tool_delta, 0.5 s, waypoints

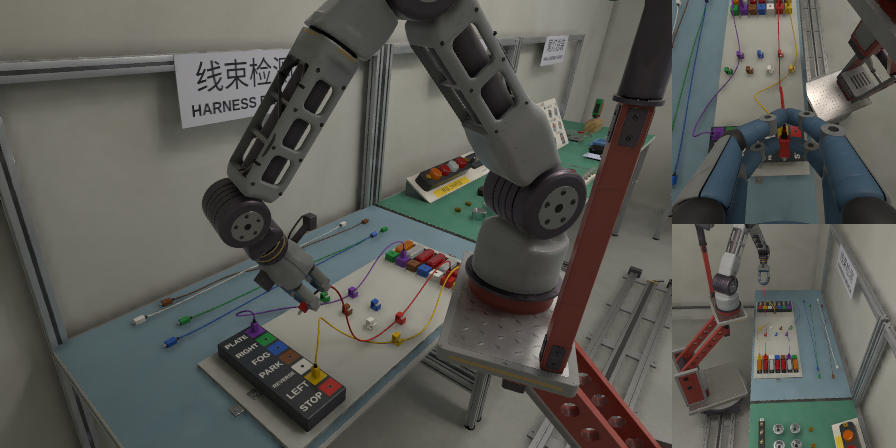R -28 460 655, 40 81 42, 73 -1 -68, 0, tips 19 -2 145, 18 6 147, -18 11 145, -18 -11 146. Base. Camera 1527, 1 44 90, 100 -3 0

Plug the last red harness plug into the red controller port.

R435530565501557500501t500539466i500445439m500447449r500553448 B500500500
